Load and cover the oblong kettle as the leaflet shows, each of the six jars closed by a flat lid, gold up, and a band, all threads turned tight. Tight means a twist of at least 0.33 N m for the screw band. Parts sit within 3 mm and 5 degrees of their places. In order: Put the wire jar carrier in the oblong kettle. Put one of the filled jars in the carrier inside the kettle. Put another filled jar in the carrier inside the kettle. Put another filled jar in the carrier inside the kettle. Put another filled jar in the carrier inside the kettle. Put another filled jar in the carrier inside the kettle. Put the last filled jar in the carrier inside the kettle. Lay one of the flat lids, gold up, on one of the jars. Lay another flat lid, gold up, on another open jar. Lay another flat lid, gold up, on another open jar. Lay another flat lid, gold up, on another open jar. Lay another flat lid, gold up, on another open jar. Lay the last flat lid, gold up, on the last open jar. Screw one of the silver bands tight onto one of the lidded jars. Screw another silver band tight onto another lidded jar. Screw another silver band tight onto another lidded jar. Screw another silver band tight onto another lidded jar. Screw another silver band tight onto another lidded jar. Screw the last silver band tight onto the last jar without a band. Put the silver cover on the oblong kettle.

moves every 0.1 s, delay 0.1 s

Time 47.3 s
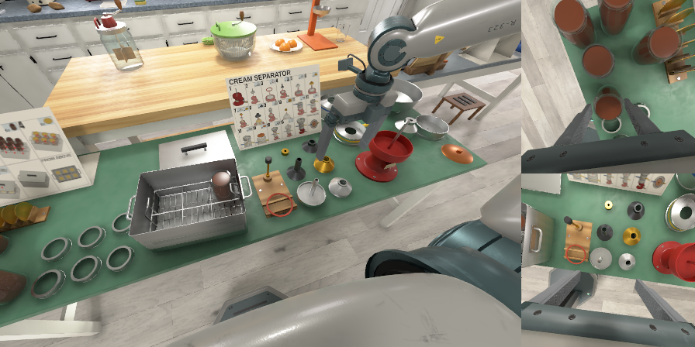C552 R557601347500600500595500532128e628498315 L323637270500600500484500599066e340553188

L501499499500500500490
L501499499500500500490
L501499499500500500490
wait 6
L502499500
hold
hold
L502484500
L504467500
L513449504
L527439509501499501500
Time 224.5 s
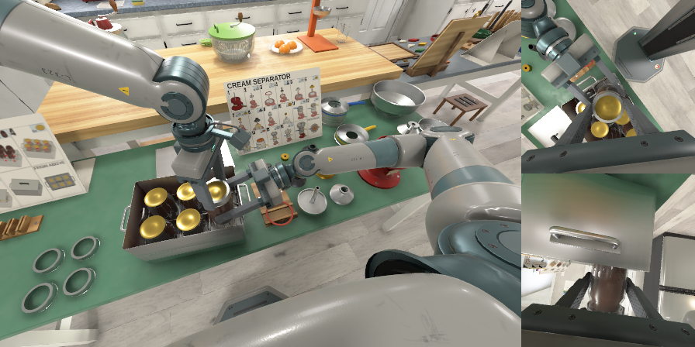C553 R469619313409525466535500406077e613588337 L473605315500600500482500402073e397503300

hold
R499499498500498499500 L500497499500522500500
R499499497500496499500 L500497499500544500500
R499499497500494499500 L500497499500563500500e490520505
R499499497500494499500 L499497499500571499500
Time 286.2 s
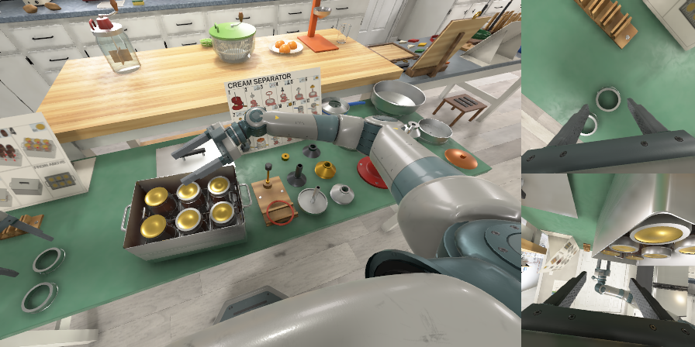C553 R441611339415526453548500412100e581590351 L339649289501600500533500595090e337560206

hold
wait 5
R502499499 L502498500
hold
hold
L501509501
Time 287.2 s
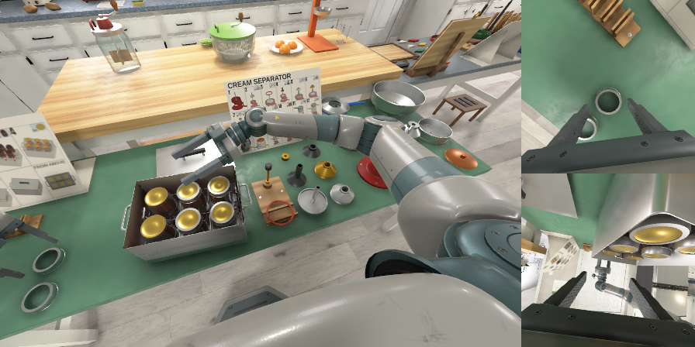C552 R441611339415526453548500412100e581590351 L339652289500600500533500595090e337561207

L501520501
L501528500
L501527500
L501519499
hold
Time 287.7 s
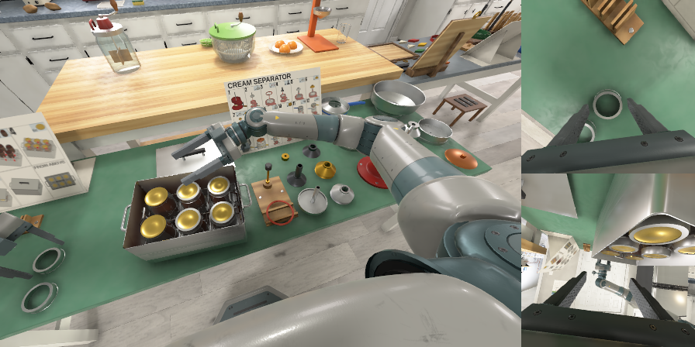C553 R441611339415526453548500412100e581590351 L339659289501600500533500595090e337563208

hold
hold
hold
L501499499500500500460
L501499499500500500460
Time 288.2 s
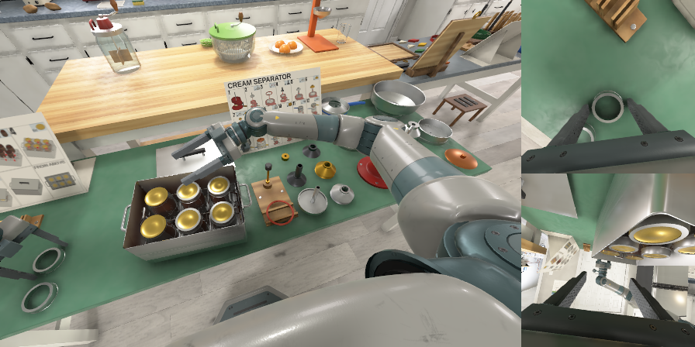C552 R441611339415526453548500412100e581590351 L339662289500600500533500595090e337564209

L501499499500500500460
L501499500500500501490
L501499500500500501490
L502499500500500500490
hold
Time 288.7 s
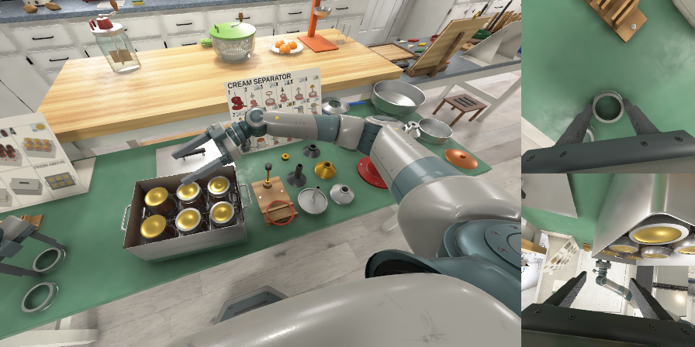C552 R441611339415526453548500412100e581590351 L339662289500600500533500595073e337564209

hold
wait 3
L512480505500485500500
L525462511500470500500
L539448518500458501500e498489511
L549446521500453500500
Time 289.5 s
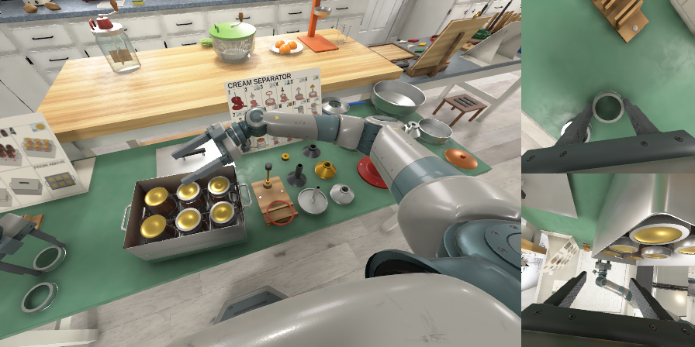C552 R441611339415526453548500412100e581590351 L341658290500600500522500598073e337564209

L555450524500451500500
L557453525500450500500
L559456526500450500500
L561458527500450500500
L563459528500450499500
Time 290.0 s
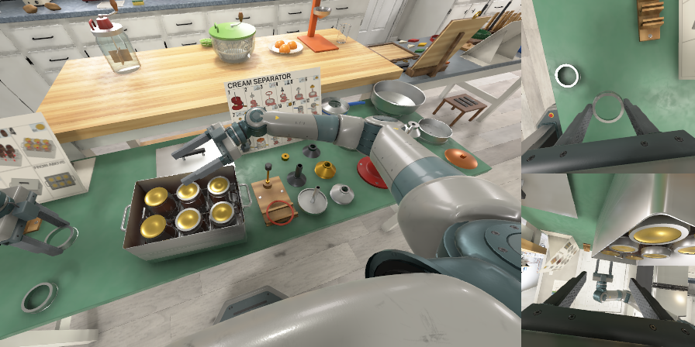C553 R441611339415526453548500412100e581590351 L361639299499600500459500591073e337561218

L563461528500450499500
L564462528500450499500
L564464528500450500500e513495563
L565465529500450500500
L566467529500450500500
